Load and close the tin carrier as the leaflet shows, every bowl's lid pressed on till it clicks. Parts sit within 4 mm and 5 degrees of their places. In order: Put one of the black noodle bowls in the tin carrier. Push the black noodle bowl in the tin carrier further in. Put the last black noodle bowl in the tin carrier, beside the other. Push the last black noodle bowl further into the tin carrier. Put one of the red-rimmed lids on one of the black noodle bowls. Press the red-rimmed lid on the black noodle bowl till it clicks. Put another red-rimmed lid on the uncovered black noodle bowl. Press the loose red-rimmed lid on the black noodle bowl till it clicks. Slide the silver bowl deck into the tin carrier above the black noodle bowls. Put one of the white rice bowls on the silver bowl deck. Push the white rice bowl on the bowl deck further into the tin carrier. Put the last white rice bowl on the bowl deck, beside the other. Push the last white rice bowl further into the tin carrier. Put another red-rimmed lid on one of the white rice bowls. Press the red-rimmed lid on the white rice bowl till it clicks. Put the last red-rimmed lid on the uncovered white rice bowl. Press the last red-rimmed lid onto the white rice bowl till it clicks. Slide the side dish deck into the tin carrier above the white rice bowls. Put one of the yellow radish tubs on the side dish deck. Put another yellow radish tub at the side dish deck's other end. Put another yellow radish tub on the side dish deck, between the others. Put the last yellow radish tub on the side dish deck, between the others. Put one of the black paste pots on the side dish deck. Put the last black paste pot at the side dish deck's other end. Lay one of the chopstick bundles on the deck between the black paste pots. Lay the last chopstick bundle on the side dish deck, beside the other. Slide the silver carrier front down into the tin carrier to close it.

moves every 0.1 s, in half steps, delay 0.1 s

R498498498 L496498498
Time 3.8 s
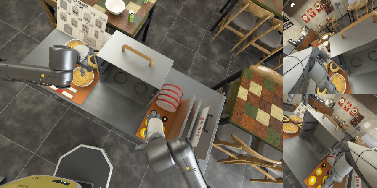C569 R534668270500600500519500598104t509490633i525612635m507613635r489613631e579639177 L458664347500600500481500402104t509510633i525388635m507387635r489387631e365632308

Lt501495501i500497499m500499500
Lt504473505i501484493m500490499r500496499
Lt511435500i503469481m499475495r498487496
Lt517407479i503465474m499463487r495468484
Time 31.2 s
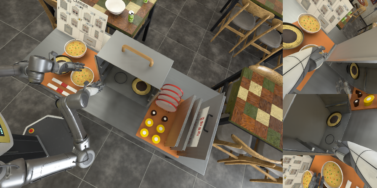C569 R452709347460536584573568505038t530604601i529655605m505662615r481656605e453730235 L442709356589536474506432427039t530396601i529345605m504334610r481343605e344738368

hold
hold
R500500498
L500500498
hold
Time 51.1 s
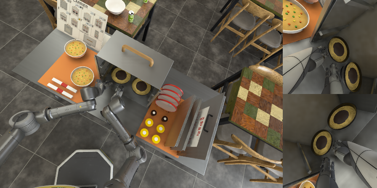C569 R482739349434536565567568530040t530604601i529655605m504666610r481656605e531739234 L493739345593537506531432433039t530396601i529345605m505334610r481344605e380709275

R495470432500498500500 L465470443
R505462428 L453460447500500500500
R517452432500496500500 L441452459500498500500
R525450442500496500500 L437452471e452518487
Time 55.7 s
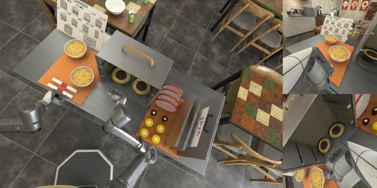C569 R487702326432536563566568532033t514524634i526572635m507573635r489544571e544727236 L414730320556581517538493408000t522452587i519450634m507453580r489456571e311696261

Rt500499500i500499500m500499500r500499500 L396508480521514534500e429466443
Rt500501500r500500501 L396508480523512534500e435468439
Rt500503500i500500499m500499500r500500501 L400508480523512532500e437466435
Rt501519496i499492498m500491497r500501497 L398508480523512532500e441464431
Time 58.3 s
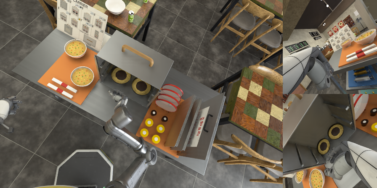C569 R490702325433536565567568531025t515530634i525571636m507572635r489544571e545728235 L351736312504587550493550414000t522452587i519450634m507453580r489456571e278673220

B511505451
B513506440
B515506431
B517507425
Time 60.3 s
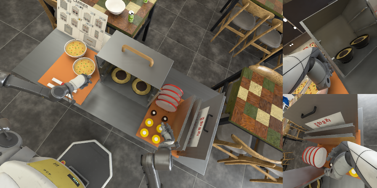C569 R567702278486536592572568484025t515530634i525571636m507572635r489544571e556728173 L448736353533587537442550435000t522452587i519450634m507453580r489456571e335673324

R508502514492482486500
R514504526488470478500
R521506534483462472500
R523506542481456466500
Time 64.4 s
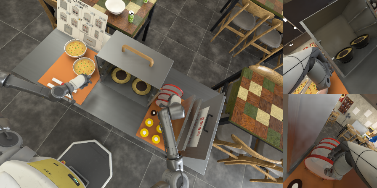C569 R585727319500600500545500589025t515530634i525571636m507572635r489544571e572690208 L448736353533587537442550435000t522452587i519450634m507453580r489456571e335673324

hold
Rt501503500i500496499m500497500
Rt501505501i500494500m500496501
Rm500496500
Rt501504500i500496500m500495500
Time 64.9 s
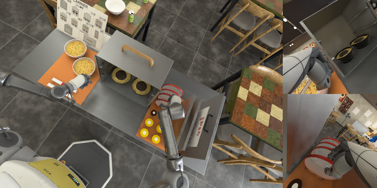C569 R585727319500600500545500589018t516533635i525567635m507569636r489544571e572690208 L448736353533587537442550435000t522452587i519450634m507453580r489456571e335673324

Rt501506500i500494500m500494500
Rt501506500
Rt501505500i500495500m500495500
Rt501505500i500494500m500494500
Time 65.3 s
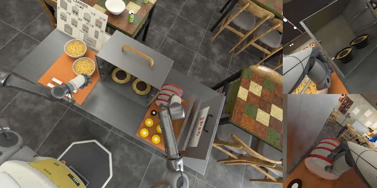C569 R585727319500600500545500589006t517540635i525560636m507562636r489544571e572690208 L448736353533587537442550435000t522452587i519450634m507453580r489456571e335673324

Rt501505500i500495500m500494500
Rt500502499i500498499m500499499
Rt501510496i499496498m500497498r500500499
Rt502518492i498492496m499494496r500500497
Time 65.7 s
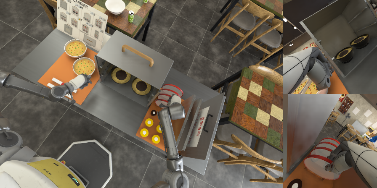C569 R585727319500600500545500589001t517541635i526558636m507559636r489544571e572690208 L448736353533587537442550435000t522452587i519450634m507453580r489456571e335673324

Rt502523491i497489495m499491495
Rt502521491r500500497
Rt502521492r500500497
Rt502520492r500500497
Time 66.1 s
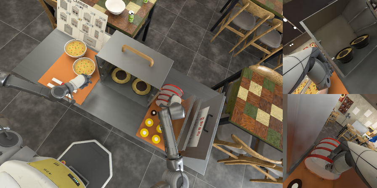C569 R585727319500600500545500589000t517543634i526558635m506558635r489544568e572690208 L448736353533587537442550435000t522452587i519450634m507453580r489456571e335673324

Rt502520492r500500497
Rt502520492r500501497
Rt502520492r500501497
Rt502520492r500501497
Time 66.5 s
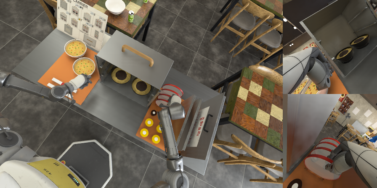C569 R585727319500600500545500589000t517543634i526558635m506558635r489544564e572690208 L448736353533587537442550435000t522452587i519450634m507453580r489456571e335673324

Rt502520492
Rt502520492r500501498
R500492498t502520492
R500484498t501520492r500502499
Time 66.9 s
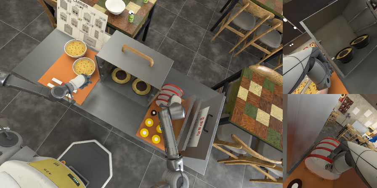C569 R585727319500600500545500589000t517543634i526558635m506558635r489545561e572690208 L448736353533587537442550435000t522452587i519450634m507453580r489456571e335673324

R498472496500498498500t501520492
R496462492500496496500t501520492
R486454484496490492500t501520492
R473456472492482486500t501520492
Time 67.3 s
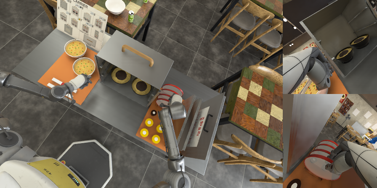C569 R585721318502600500544499590000t517543634i526558635m506558635r489547560e573688207 L448736353533587537442550435000t522452587i519450634m507453580r489456571e335673324

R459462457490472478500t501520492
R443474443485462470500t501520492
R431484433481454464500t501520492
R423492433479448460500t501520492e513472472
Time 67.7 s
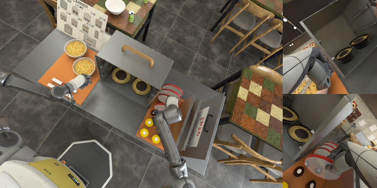C569 R576715309521598495523501597000t517543634i526558635m506558635r489547560e576683202 L448736353533587537442550435000t522452587i519450634m507453580r489456571e335673324

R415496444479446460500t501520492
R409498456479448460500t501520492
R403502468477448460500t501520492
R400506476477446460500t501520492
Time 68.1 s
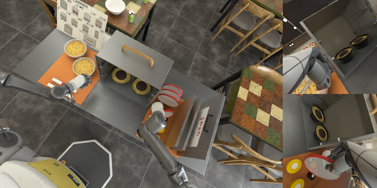C569 R560714298551586495488512598000t517543634i526558635m506558635r489547560e578678198 L448736353533587537442550435000t522452587i519450634m507453580r489456571e335673324

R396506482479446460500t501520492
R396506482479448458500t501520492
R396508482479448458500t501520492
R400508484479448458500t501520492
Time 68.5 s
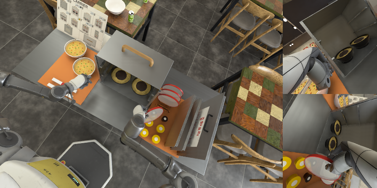C569 R540714295574567508459534585000t517543634i526558635m506558635r489547560e576676207 L448736353533587537442550435000t522452587i519450634m507453580r489456571e335673324

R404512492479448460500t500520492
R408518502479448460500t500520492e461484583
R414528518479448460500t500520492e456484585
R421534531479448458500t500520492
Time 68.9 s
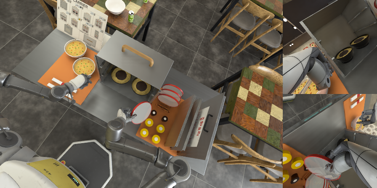C569 R521717296583546530446559560000t517543634i526558635m506558635r489547560e569674223 L448736353533587537442550435000t522452587i519450634m507453580r489456571e335673324

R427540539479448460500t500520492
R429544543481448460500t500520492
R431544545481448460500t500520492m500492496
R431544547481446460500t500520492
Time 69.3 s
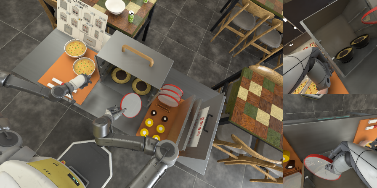C569 R505725306578527556451582530000t517543634i526558635m507558635r489547560e557672240 L448736353533587537442550435000t522452587i519450634m507453580r489456571e335673324

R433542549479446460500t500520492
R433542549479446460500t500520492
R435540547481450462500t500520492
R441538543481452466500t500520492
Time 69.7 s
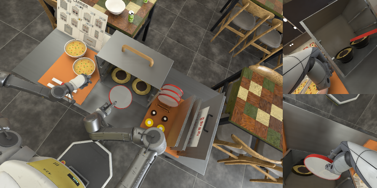C569 R490734318559516579472596502000t517543634i526558635m508558635r489547560e543669254 L448736353533587537442550435000t522452587i519450634m507453580r489456571e335673324

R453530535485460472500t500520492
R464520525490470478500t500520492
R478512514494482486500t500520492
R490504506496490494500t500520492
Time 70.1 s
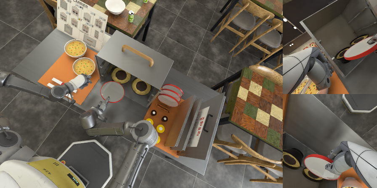C569 R480740325540514591493599488000t517543634i526558635m508558635r489547560e531666262 L448736353533587537442550435000t522452587i519450634m507453580r489456571e335673324

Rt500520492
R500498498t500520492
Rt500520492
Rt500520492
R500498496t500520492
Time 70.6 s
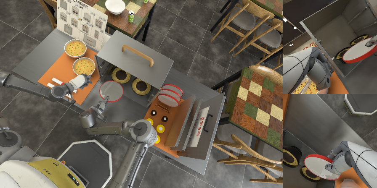C569 R479740326537514592494599487000t517543634i526558635m508558635r489547560e530666262 L448736353533587537442550435000t522452587i519450634m507453580r489456571e335673324

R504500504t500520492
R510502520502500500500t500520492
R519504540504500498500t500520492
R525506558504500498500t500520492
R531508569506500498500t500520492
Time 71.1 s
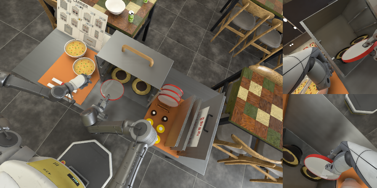C569 R481741331538513592495599488000t517543634i526558635m508558635r489547560e529666262 L448736353533587537442550435000t522452587i519450634m507453580r489456571e335673324

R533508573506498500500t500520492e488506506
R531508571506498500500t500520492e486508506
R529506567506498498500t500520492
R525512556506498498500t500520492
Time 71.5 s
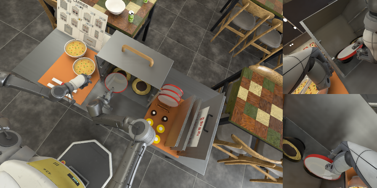C569 R487743346538509592496600492000t517543634i526558635m508558635r489547560e527667263 L448736353533587537442550435000t522452587i519450634m507453580r489456571e335673324

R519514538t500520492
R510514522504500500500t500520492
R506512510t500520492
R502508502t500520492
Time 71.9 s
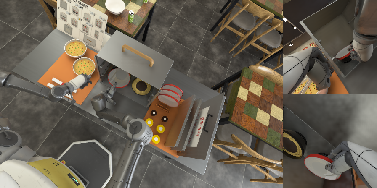C569 R491746356538506592497600495000t517543634i526558635m508558635r489547560e525672264 L448736353533587537442550435000t522452587i519450634m507453580r489456571e335673324

Rt500520492
Rt500520492
Rt500520492
Rt500520492
Rt500510496i499494498m499496498
Rt500501500i500499500m500499500
Rt500499500i500501500m500501500
hold
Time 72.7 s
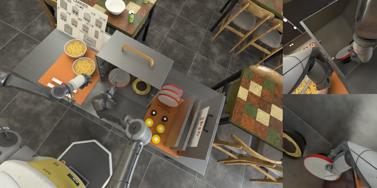C569 R491747356538506592497600495001t517541634i526558636m507559635r489547560e525673264 L448736353533587537442550435000t522452587i519450634m507453580r489456571e335673324

Rt500500499i500501500m500501500
Rt500499500i500501500m500501500
Rt499496500i500505500m500505500
Rt499492500i500509500m500509500r500498505
Rt498489500i500511500m500511500
Ri500509500r500499506
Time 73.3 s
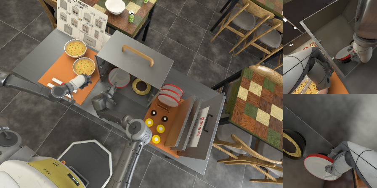C569 R491747356538506592497600495011t516537634i526564636m508564635r489546561e525673264 L448736353533587537442550435000t522452587i519450634m507453580r489456571e335673324

Rm499504500r500499506
Rr500499505
Rr500499504
Rr500499502
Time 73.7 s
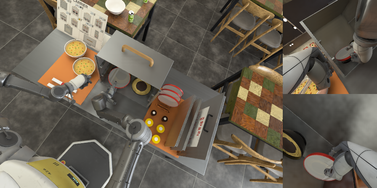C569 R491747356538506592497600495028t515529634i526573636m507572635r489544569e525673264 L448736353533587537442550435000t522452587i519450634m507453580r489456571e335673324

hold
hold
R502500498498500500500
R500502498494500502500
R500502496492500502500
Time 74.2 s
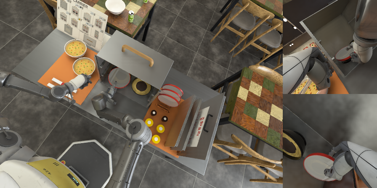C569 R491747356538507592497600494028t515528634i526573636m507572635r489543571e525673264 L448736353533587537442550435000t522452587i519450634m507453580r489456571e335673324

R500502496490500502500
R500504496490500504500
R500506496490500504500
R498506492490502504500
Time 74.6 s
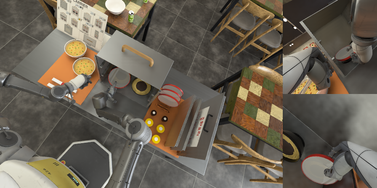C569 R491749356537514592494599487028t515528634i526573636m507572635r489543571e524671264 L448736353533587537442550435000t522452587i519450634m507453580r489456571e335673324

R496502486490502504500
R492500476492500504500
R487498466494500502500
R483492452494500502500
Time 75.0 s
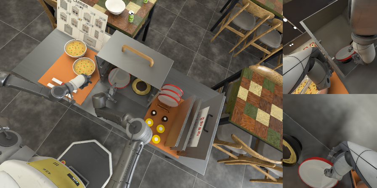C569 R490750353537521590492598481028t515528634i526573636m507572635r489543571e525670264 L448736353533587537442550435000t522452587i519450634m507453580r489456571e335673324

R477486442492500502500
R475478436492500502500
R473474432492502504500
R475474440492502504500
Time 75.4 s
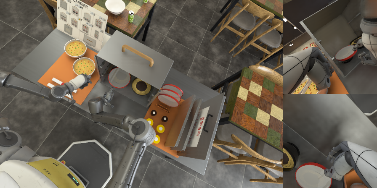C569 R485747341537526589490597476028t515528634i526573636m507572635r489543571e528666263 L448736353533587537442550435000t522452587i519450634m507453580r489456571e335673324

R481478454492500502500
R489486470
R494494484
hold
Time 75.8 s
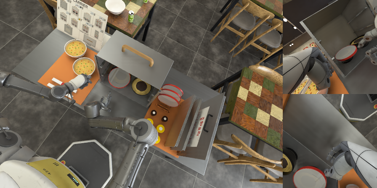C569 R482744333536531588489595472028t515528634i526573636m507572635r489543571e529662263 L448736353533587537442550435000t522452587i519450634m507453580r489456571e335673324

hold
hold
R514492488502510506500
R528484479506520514500
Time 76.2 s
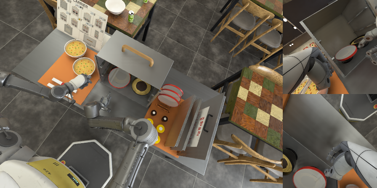C569 R481744333537531588488595472028t515528634i526573636m507572635r489543571e529661263 L448736353533587537442550435000t522452587i519450634m507453580r489456571e335673324

R547478469510532522500
R561474461512540526500 L504498496
R571468457515546530500 L514498494500496500500
R577466453517552534500 L530498489500492500500
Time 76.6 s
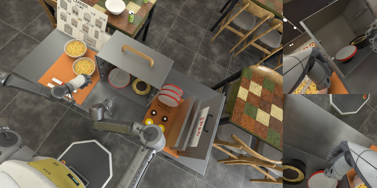C569 R492740326552532579468593484028t515528634i526573636m507572635r489543571e539663257 L449736353533587537442550435000t522452587i519450634m507453580r489456571e335673324

R581464453517554536500e575510435 L554498485500486500500
R583464452517554534500e573506429 L576498481502482500500
R583462454517554534500e569508425 L592498474502476500500
R583464454517554534500e565510421 L602500472502474502500
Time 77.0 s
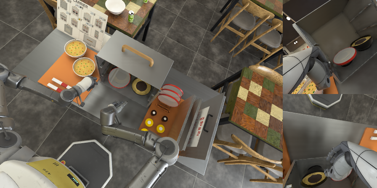C569 R510733316570540560444582511028t515528634i526573636m507572635r489543571e555664243 L460736350530587540450550430000t522452587i519450634m507453580r489456571e346683329

R585466456517554534500e559506421 L604500476500474502500
R587466460517554534500 L600498486502474500500e644562515
R587470464517554534500 L588502508502480500500
R587468468517552534500 L575502531502486500500
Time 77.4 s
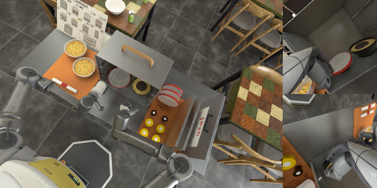C569 R528726307577553536436563543028t515528634i526573636m507572635r489543571e568666226 L481737348522587545463550422000t522452587i519450634m507453580r489456571e374699334

R589472470517552534500 L555506553500492500500
R590472474517554534500 L541506565500496500500e536490507
R592474472517554534500 L529506561e522486508
R592472474517554534500 L519502548e514490504
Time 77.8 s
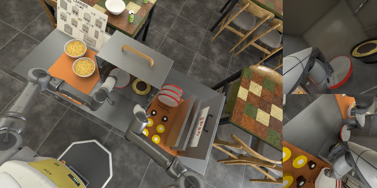C569 R546721300571569515445541573028t515528634i526573636m507572635r489543571e576666209 L492739359519587546467549420000t522452587i519450634m507453580r489456571e387700335

R590474482517554534500 L508500526e506496502
R584476496517552534500 Le502496502
R578480519517552534500
R573484539517552534500
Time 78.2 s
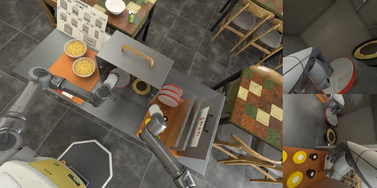C569 R564717298554584499470520593028t515528634i526573636m507572635r489543571e580666195 L494739364519587546467550420000t522452587i519450634m507453580r489456571e389699336

R567490559517552534500
R561492573517554534500
R559492579517554534500
R557492579517552532500e477518568
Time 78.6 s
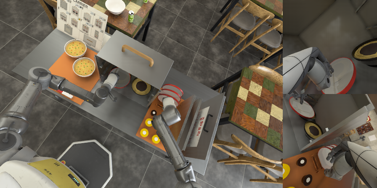C569 R577716310528596493504506600028t515528634i526573636m507572635r489543571e579669200 L494739364519587546467550420000t522452587i519450634m507453580r489456571e389699336

R553492573517548530500e477510564
R547492565516544526500e475514562
R537494551512534520500e477512552
R525496536508524512500
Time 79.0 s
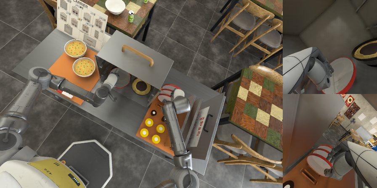C569 R588715325504600497537501593028t515528634i526573636m507572635r489543571e575671212 L494739364519587546467550420000t522452587i519450634m507453580r489456571e389699336

R512498518506514506500
R502496508
hold
R498498500
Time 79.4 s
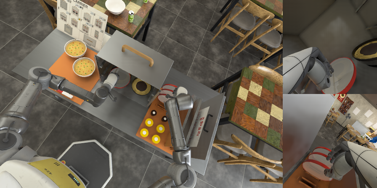C569 R590715329499600500545501589028t515528634i526573636m507572635r489543571e572672217 L494739364519587546467550420000t522452587i519450634m507453580r489456571e388699336

hold
hold
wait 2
R496498498
hold
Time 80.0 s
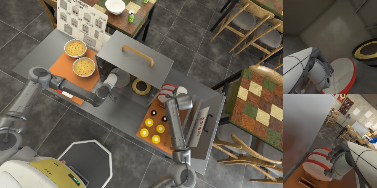C569 R590715329500600500544500590028t515528634i526573636m507572635r489543571e572672217 L494739364519587546467550420000t522452587i519450634m507453580r489456571e388699336

R496498498
hold
hold
hold
R498504498t500502500i499498500 L500508502
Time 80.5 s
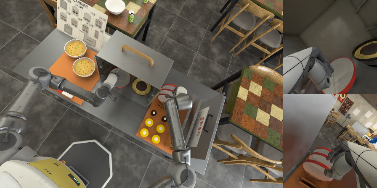C569 R590715329500600500544500590028t515528634i526573636m507572635r489543571e572672217 L494739364519587546467550420000t522452587i519450634m507453580r489456571e388699336

R498514498t501508498i499495499m500497499r500500499 L502518508
R498526498t500502500i500498500m500499500r500501500 L502526510502500500500
R500534498500502500500t500499500r500500501 L502526508
R500538498r500500501 L502520506
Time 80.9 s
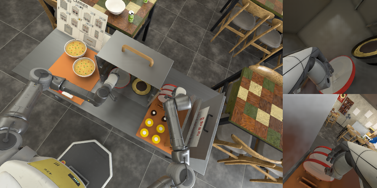C569 R590719329500600500544500590022t516532634i525570635m507571635r489544571e572674217 L494743366519587546467550420000t522452587i519450634m507453580r489456571e389700335

R500536496i500501500 L502510508
R498528496 L504502512
R498522498 L506504518i499497501
R498512500 L510504524
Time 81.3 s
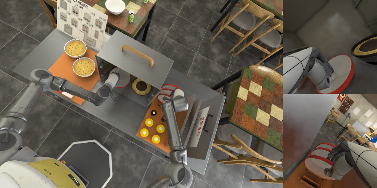C569 R590726329500600500545500589025t515530634i526571635m507571635r489543572e571678217 L495745368519586547467551420000t522452587i519450634m507453580r489456571e389702335

L510504526e514492504
L508504526
L506506522
L504508514
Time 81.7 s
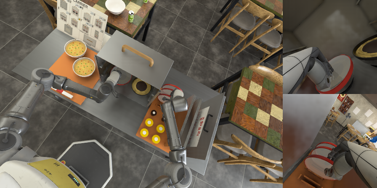C569 R590727329500600500545500589025t515530634i526571635m507571635r489543572e571679217 L498745373519586547467550420000t522452587i518447635m507453580r489456571e391700335

L502508508
L500518504
R500500500 L500526504i499497501
L500530502i499496501
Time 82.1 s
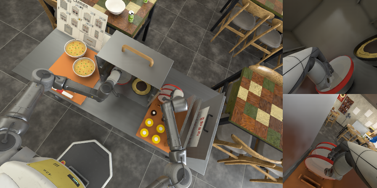C569 R590727329500600500545500589025t515530634i526571635m507571635r489543572e571679217 L498746374520586547467551421000t522452587i519450634m507453580r489456571e392701335

L500532504
L500528506
L500522506i499495501
L500506504
